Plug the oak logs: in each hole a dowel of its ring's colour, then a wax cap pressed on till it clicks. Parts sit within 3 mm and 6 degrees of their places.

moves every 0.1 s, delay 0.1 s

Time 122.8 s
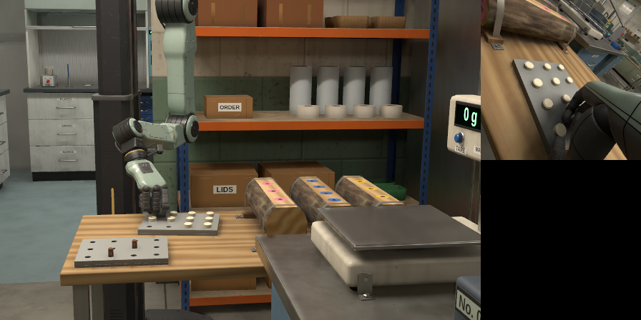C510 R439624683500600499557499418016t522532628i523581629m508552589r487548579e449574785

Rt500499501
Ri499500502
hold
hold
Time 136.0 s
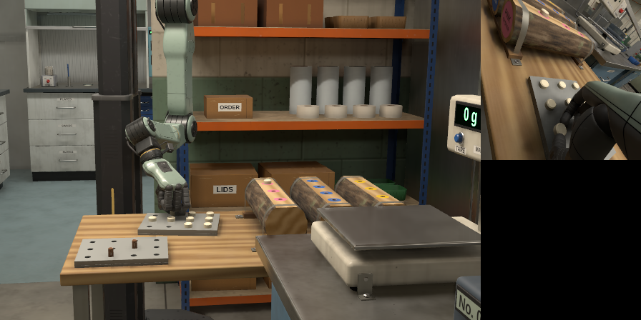C510 R452621683500600500570500428007t522536629i524573630m508551583r487549573e448574784

R506463498
R514458495
R522457492
R530462489
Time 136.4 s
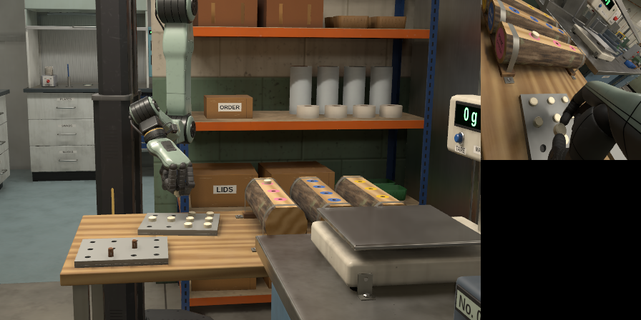C510 R458603681499600500569500428008t522536629i524573630m508552582r487550573e447574779

R537468487t500503499i500496499m500500499
R542475486500501499500i501496499r500500499
R545481485t500504498m500501498r500501498
R547486485i501496498m500501498r500501497
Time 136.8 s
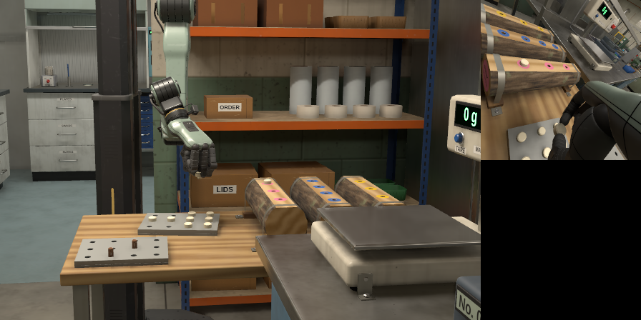C510 R476592675499600500569501427007t522536629i524573631m508553581r487550572e447574769

R548489484m500501498
R548492484
R549495484500501500500
R549498484
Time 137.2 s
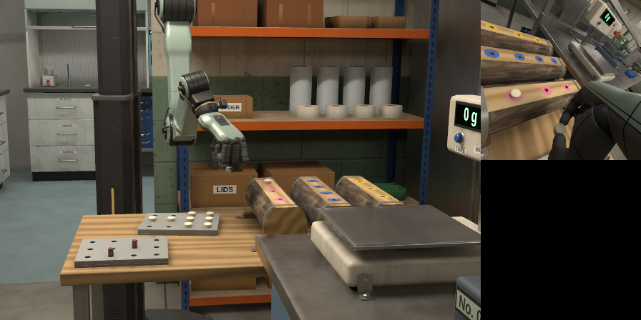C510 R498588668499600501568501427008t522536629i524573630m508554579r487551570e453572758

R549500484
R546506484499500499500
R541512486
R528516491
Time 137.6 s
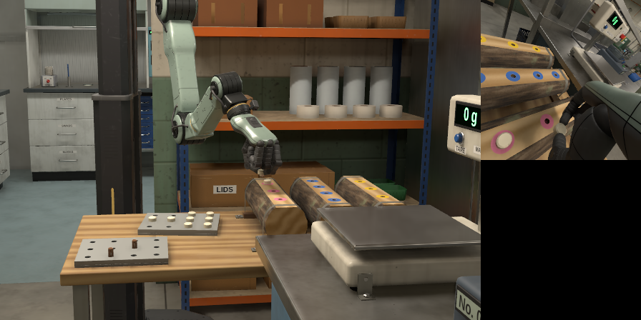C510 R518590661499600501568501427008t522536629i524573630m508554579r487551570e461569749

R514517495
R504512498
hold
Rt501503499
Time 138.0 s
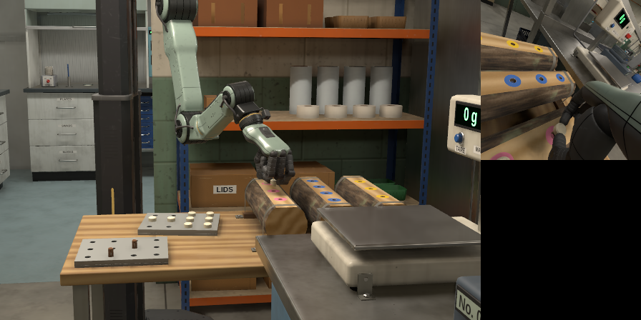C510 R522595659499600500568501427008t522536629i524573630m508554579r487551570e462569749

Rt501502500i500497499m500499501r500500501
R500501500m500499502r500499502
R499504500m500499502
R499507499m500500502r500499502
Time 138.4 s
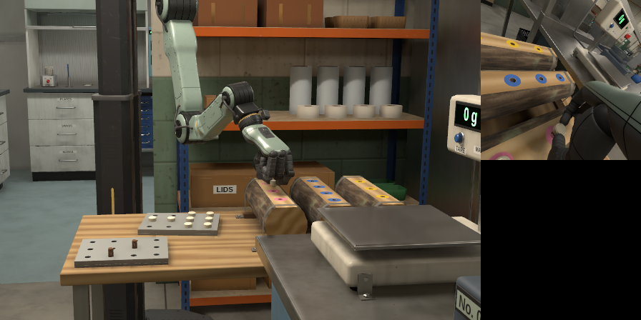C510 R522595659500600500568500427008t523536629i524573630m508553580r487550571e461569749

R499507499
R499505500
R500504501
R500504501
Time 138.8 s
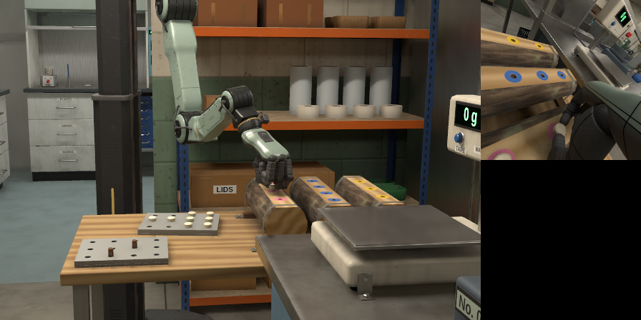C510 R521598659500600500568500427008t523536629i524572630m508553581r487550572e461570750

R500505500
R500504500
R500502500
hold
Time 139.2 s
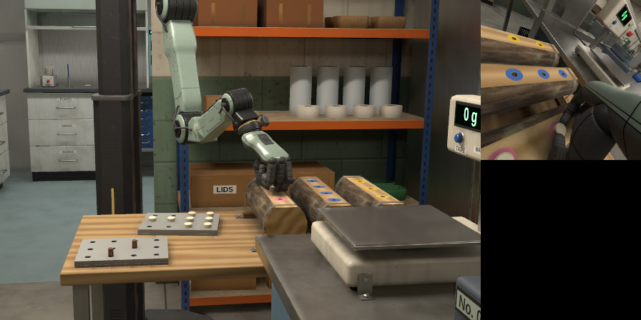C510 R522599659500600500568500427008t523536629i524573630m508553581r487550572e461570750

hold
Rt500501500i500499500
R500500500t500500501i500499500
R500499500t500499500i500501500
R500497500
R500494500t500499500i500501500
R500490500t500498500i500501500
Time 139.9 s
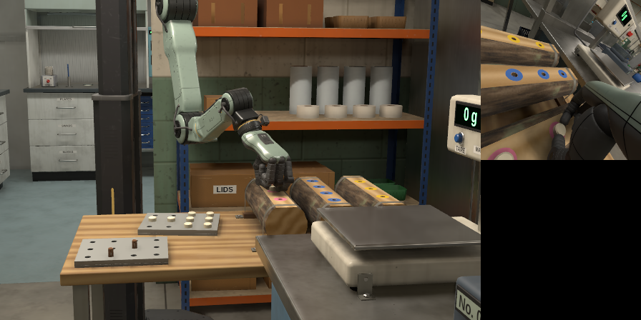C510 R522598659500600500568500427010t523535629i524574631m508553582r487550572e461570750

R500492500t500496500i499503500
R500495500t500498500m500500501r500500501
Rt500500499i500503500m500500504r500499504
R500499500t500502500i500502500m500500506r500499505
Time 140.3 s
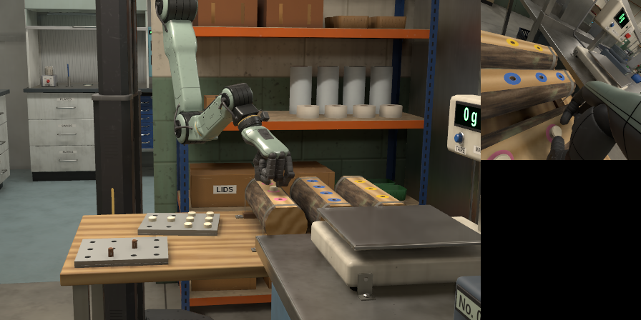C510 R521595659500600500568500427014t523531629i523577631m508553582r487549573e461569749

Rm500500505r500499505
Rt500502500m500500504
Ri500498500r500500502
Rt499505500i500495500
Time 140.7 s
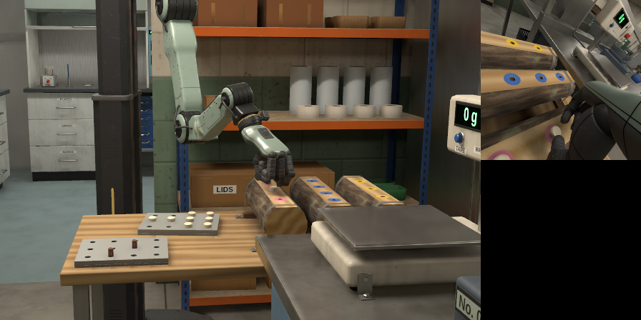C510 R521595659500600500568500427012t523534629i523578631m508553589r487548579e461569749

R501501500t499505500i500495500
Ri501495500
R500500500i501494500
Rt500501500
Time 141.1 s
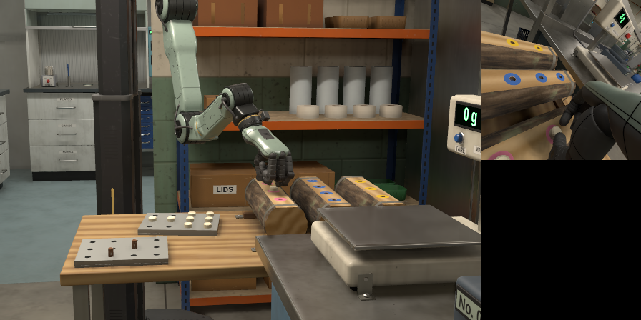C510 R522596659500600500568500427004t522539629i524571631m508553589r487548580e461569749

Rt500502500i500496500
Rt500504500
Rt500505499
Rt500501499
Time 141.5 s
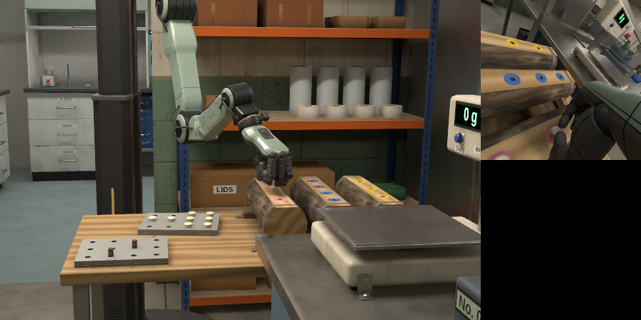C510 R522596659500600500568500427000t522542629i524568631m508553589r487548580e461569749

Rt501501498i501497498m500500499r500500499
Rt500501500i500500499m500500501r500500501
R500501500t500501500i500500499m500500501r500500501
R500502500t500502499i500498499m500500499r500500499
R500503500t500502499m500499496r500500496
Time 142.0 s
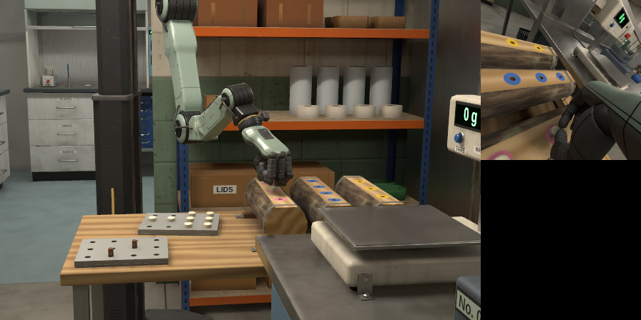C510 R522596659500600500568500427000t522544628i525567630m508552589r487548580e461569749

R500507500
R500511501t500502500m500500496r500500496
R500513501t500500502i499504503m500500503r500500503
R499517501t500498502m500501504
